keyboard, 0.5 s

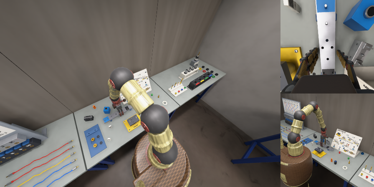R -220 933 488, 0 100 0, -56 0 83, 72. Base. Camera 1820, 0 78 62, 100 0 0

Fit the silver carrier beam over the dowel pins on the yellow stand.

> x27
